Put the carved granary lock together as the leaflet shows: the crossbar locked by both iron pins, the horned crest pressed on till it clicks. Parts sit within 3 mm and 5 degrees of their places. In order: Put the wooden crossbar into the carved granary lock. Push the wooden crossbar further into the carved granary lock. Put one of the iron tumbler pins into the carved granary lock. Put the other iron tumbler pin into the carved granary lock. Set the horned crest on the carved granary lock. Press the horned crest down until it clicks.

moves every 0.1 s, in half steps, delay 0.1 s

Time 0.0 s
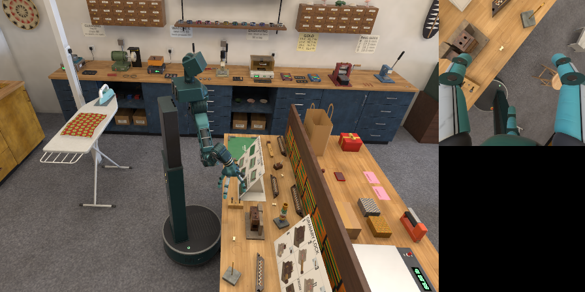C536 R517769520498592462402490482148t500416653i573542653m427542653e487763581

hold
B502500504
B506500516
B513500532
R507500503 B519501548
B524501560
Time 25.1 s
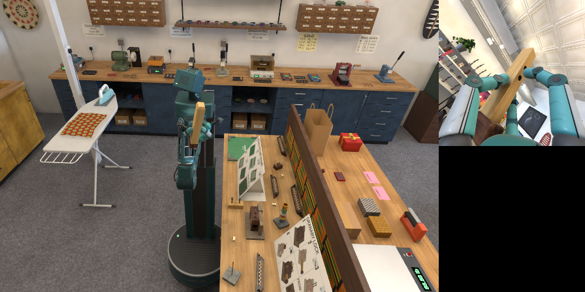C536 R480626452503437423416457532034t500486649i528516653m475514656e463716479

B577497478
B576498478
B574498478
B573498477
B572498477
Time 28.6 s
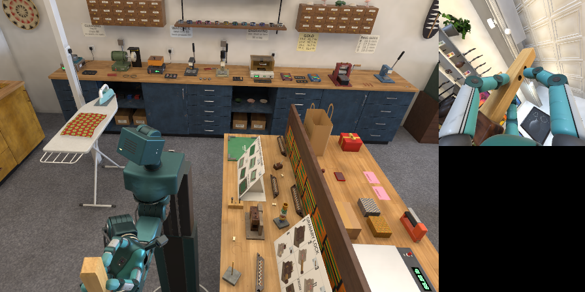C536 R450626317500437423417457535034t500486649i528516653m475514656e434716345

R503498501 B522502569
B523502574
B525502576
R503500501 B526502579
B526502582
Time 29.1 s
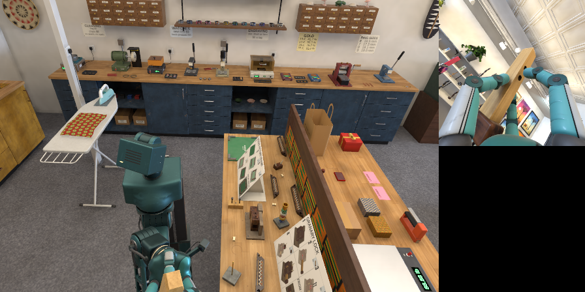C536 R483626312519437425411457514034t500486649i528516653m475514656e461716335

B527503584
B528503586
B529503586
B529503587
B529503588
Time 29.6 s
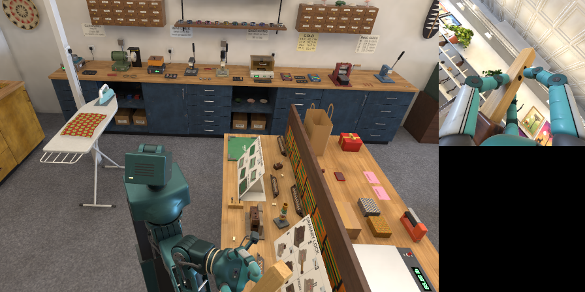C536 R524626317541437434411457486034t500486649i528516653m475514656e496716332

B529503588
B529503588
B529503587
B529503587
B529503586
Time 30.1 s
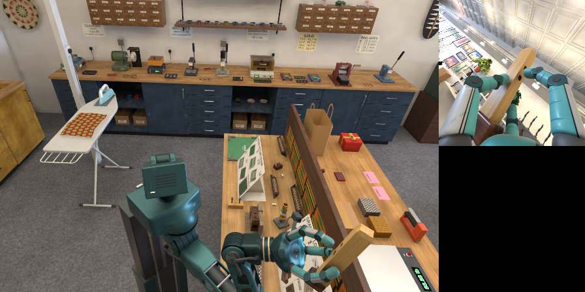C536 R564626335560437451420457458034t500486649i528516653m475514656e532716340

B528503584
B528503583
B527503581
B526503578
B526503576
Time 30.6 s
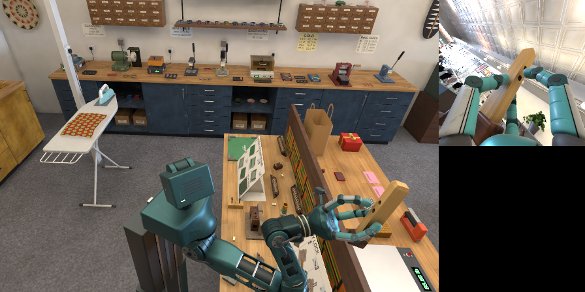C536 R595626364572437472437457435034t500486649i528516653m475514656e563716359

B525503573
B523502570
B522502566
B521502565
B520502561
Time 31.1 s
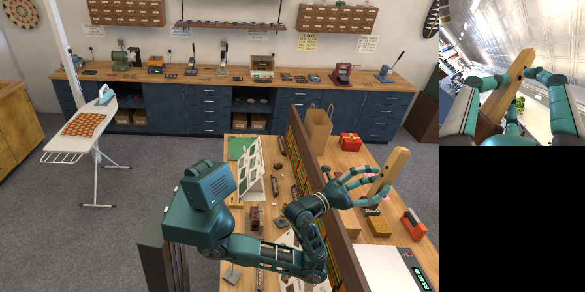C536 R613626396577437493457457421034t500486649i528516653m475514656e584716383

B518502555
B517502551
B515502547
B513502542
R498498496 B512502537
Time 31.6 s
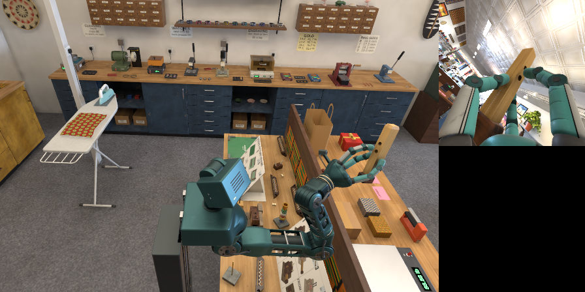C536 R621626423577437509474457414034t500486649i528516653m475514656e595716403

B510502532
B509502526
B507502521
B505502516
B503501511
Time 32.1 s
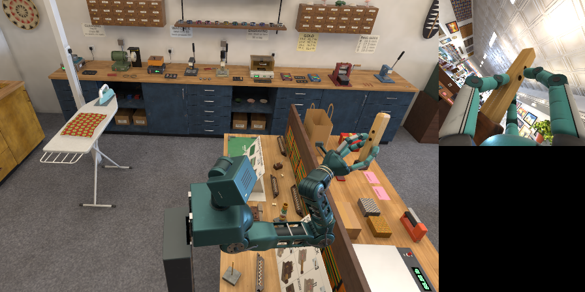C536 R623626437576437517484457411034t500486649i528516653m475514656e599716415

R497498497
hold
hold
hold
hold
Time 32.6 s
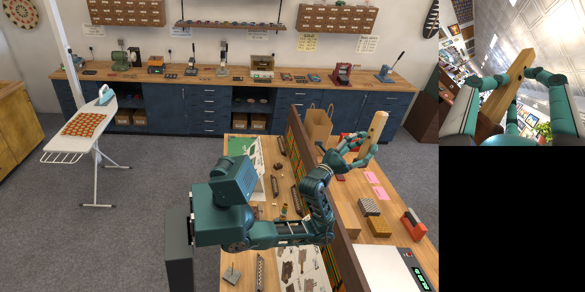C536 R623626439575437518485457411034t500486649i528516653m475514656e599716417

hold
hold
hold
hold
B500500500 E504500
E521500
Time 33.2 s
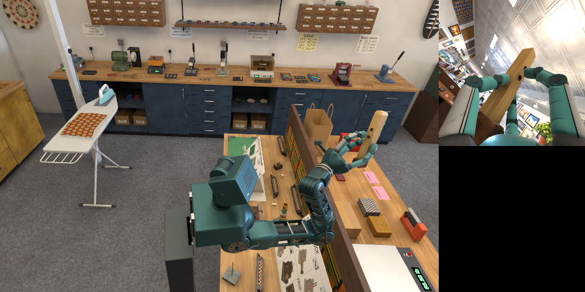C536 R623626439575437519486457411034t500486649i528516653m475514656e599716417

E548501
E581501
E612501
E637501
E653501
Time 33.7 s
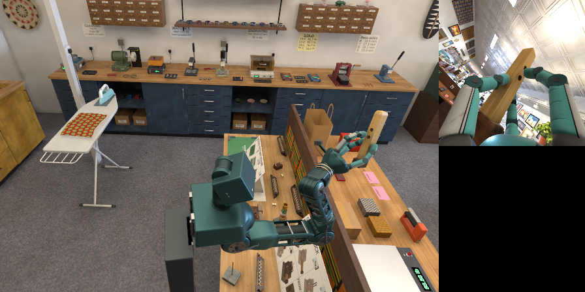C536 R623626439575437519486457411034t500486649i528516653m475514656e599716417

E659502
E655502
E641502
E617501
E587501
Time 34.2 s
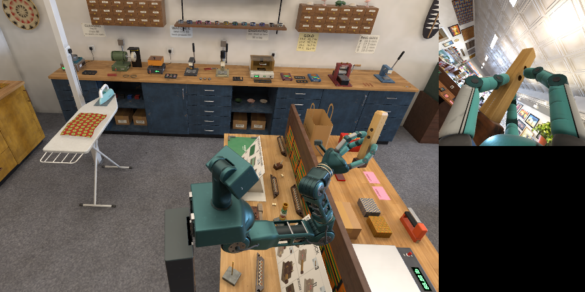C536 R623626439575437519486457411034t500486649i528516653m475514656e599716417

E552500
hold
hold
hold
hold
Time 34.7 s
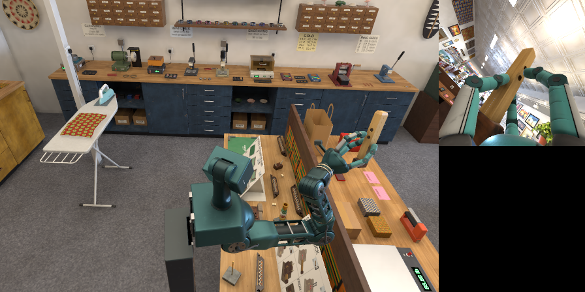C536 R623626439575437519486457411034t500486649i528516653m475514656e599716417

hold
hold
R499518505497498502500
R499540514493494504500
R502564522490492506500
R503582528487490510500
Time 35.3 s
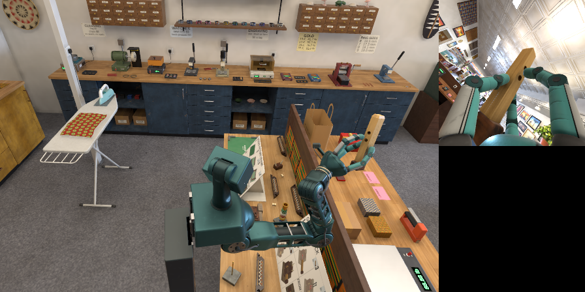C536 R622631441576439523489454412034t500486649i528516653m475514656e599719417

R505600536482488513500
R508612540480488514500
R507618543479488515500
R505616544480486517500
R502616543480484517500
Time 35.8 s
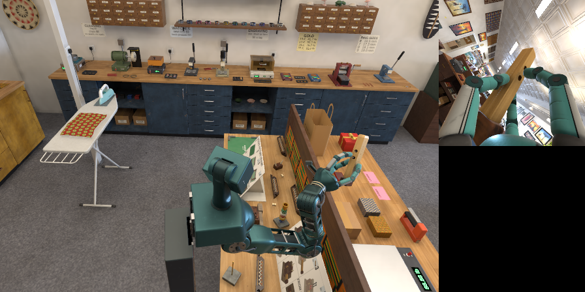C536 R624660452579453540504439421034t500486649i528516653m475514656e593739417

R499618540480484517500
R492618537480484517500
R488618535480484517500
R483618534480484514500
R480618533480484514500
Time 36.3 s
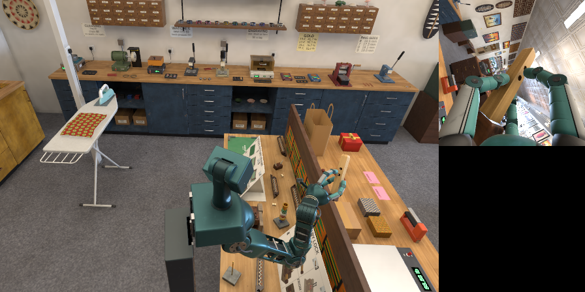C536 R623692463577474558524428435034t500486649i528516653m475514656e581758417

R474618530483484515500
R469618526484484516500
R463618520484484516500
R461618516485486514500
R455616515485486514500
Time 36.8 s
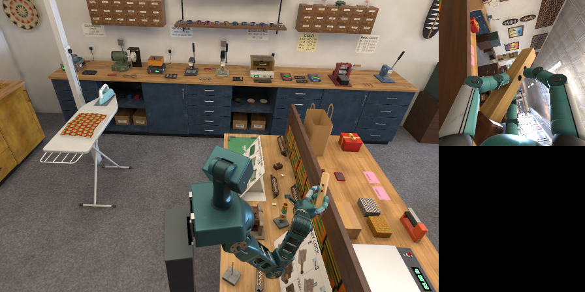C536 R614724470570493571543424451034t500486649i528516653m475514656e562775415

R452614513485486514500
R447614509483488515500
R445612505483488515500
R438608502483488515500
R436608501483488515500
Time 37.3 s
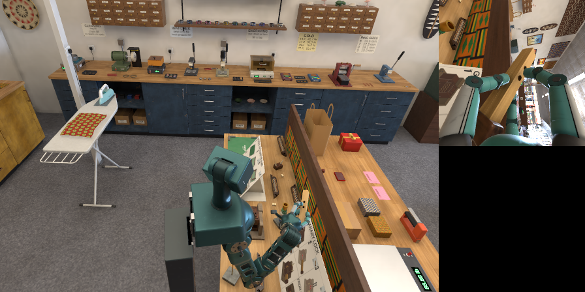C536 R600755473561512578557425467034t500486649i528516653m475514656e539787410

R433606498483488515500
R431604497481488516500
R430602495480488517500
R426602493480486517500
R425600491480484517500
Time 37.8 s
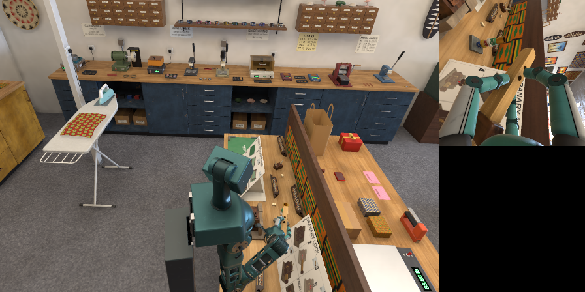C536 R582784472549533580570430486034t500486649i528516653m475514656e518790403

R426600493480484517500
R426600498477484516500
R429602503477484516500
R443598513480484517500
R455594527483484515500
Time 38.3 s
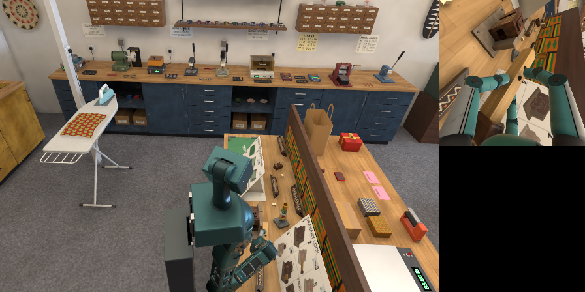C536 R562811472532554578579440509034t500486649i528516653m475514656e505789396

R474584541487488510500
R486572550492494507500
R496552544
R499534533
R501516518
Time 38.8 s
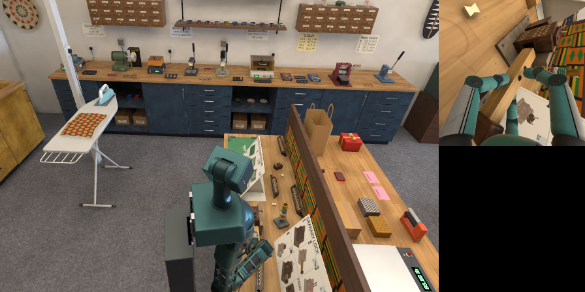C536 R557831482522562575582447519034t500486649i528516653m475514656e510790397

hold
hold
hold
hold
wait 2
R495498499
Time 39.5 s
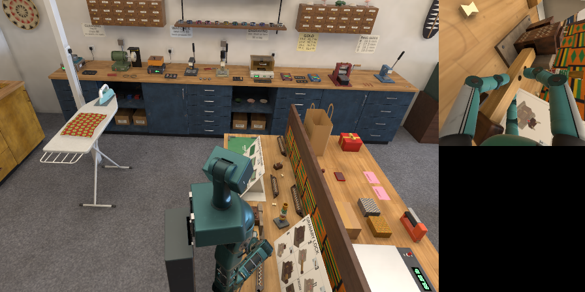C536 R557832484522562575582447519034t500486649i528516653m475514656e511790398

R492496498497500499500
R493496504
R497498511
R499500517
R500500519
